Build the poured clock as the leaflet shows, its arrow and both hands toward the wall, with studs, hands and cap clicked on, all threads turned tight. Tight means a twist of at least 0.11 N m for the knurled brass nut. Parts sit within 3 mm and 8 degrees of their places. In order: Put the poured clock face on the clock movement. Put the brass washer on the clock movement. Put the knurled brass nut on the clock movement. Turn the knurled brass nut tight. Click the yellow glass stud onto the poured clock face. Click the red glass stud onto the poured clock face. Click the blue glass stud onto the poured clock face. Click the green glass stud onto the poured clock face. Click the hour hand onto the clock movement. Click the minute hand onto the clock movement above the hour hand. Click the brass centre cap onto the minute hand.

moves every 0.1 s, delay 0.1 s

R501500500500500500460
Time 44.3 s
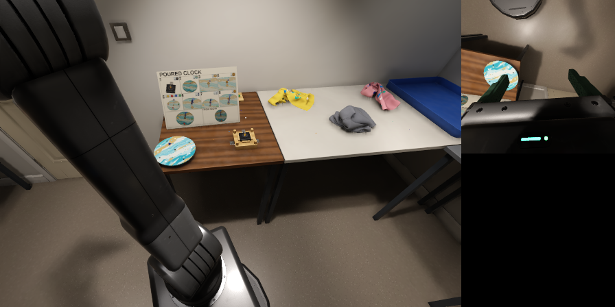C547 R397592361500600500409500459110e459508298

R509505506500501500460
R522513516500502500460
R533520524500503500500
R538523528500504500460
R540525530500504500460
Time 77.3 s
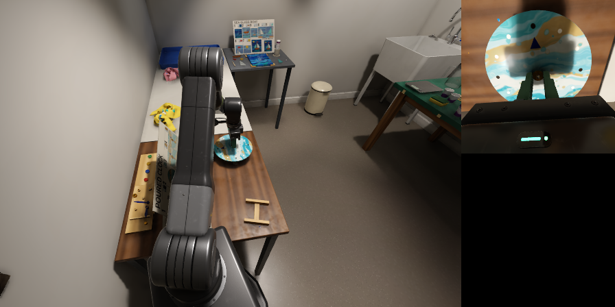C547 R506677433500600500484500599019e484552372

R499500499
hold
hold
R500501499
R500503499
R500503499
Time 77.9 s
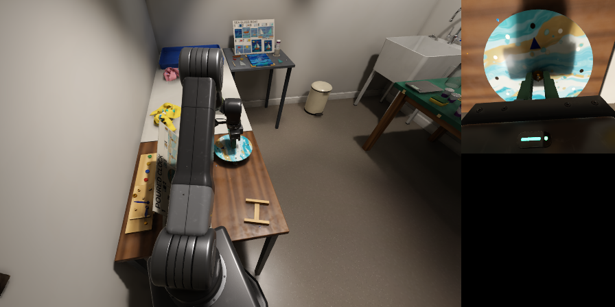C547 R506678433500600500484500599019e484552373

R499502498500500500510
R499501498500500500508
hold
hold
hold
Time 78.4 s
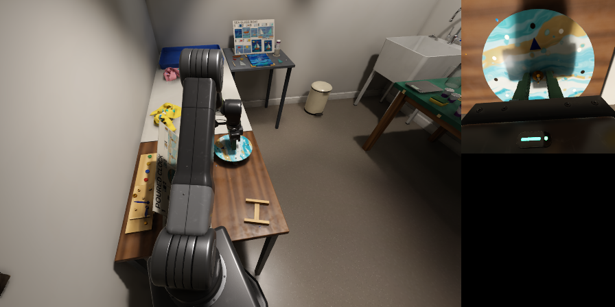C547 R506679433500600500484500599027e484553373

hold
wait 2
R499486499
R497473497500499500500
R488464492501495500500
R477465486502491500500
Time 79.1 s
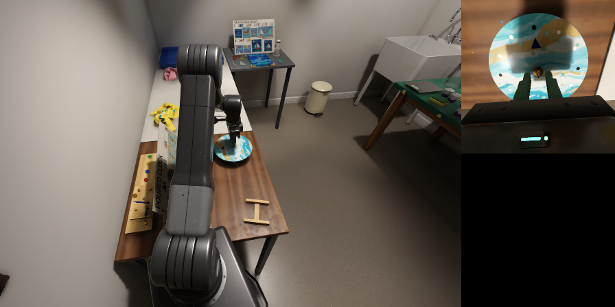C547 R503670432500600500481500598027e483546368

R467466481503488500500
R461467477503486500500
R459468476503485501500
R459469476503484501500
R459469476503484501500
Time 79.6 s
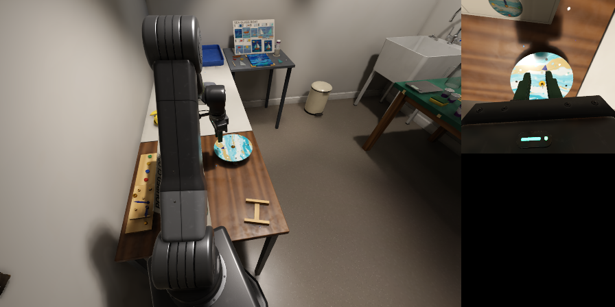C547 R484653421499600506457494590027e473530352

R459468476502484501500
R459468476502485502500
R459469476502485502500
R459469476502485502500
R458469476502484502500
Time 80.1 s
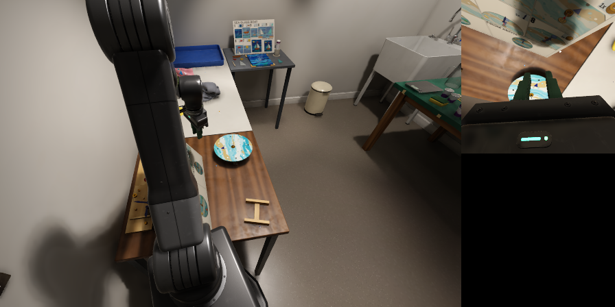C547 R462636409494599510434489574027e466518332

R458469475502484502500
R458470475503484503500
R457472474502484503500
R456475474502484503500
R454482474502484503500
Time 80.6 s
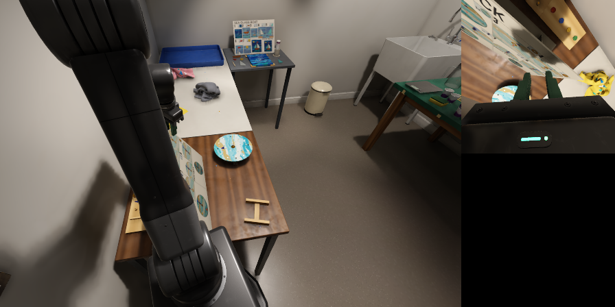C547 R439621396487598512415483550027e464511314

R453490474501483503500
R455507474501483503500
R460524475501484503500
R467537476500484502500
R473543477500484501500
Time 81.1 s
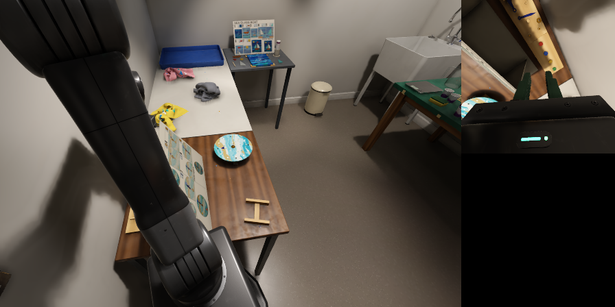C547 R417628383480598509405478522027e458511312

R477547478500484501500
R479548478500484501500
R481548479500484500500
R482549481500484500500
R482550483499484501500
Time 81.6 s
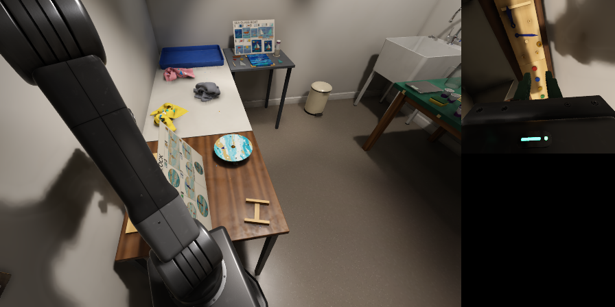C547 R405654372478598502403478493027e441520323

R482550485499484501500
R483550489500485500500
R485549492500486500500
R490542495500490501500
R496531498
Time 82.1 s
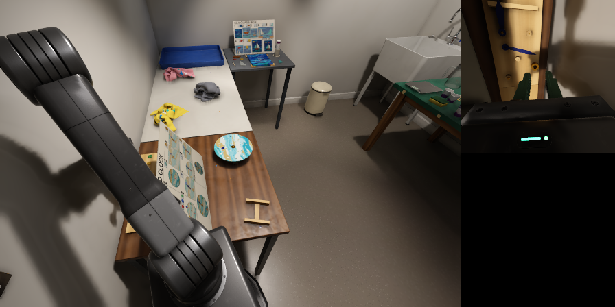C547 R397680366478597496408478468027e423536336

R500516499
R501505499500500500500
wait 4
R501499500
R502499500
hold
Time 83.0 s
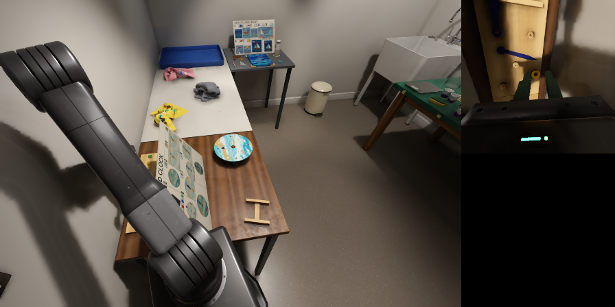C547 R396684366478597496408478468027e421540338

hold
hold
R502503501501500500496
R502506501
R502507500
R501505500
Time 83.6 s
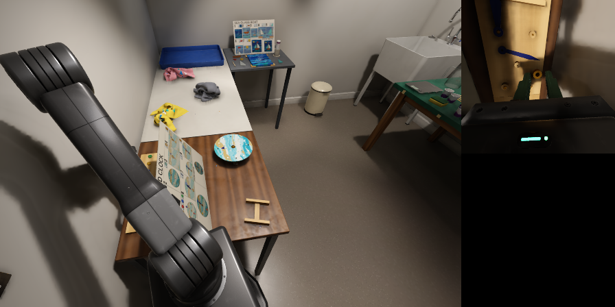C547 R397686367478598496408478468027e420541339

R501503500
R501502500
R501501499
hold
hold
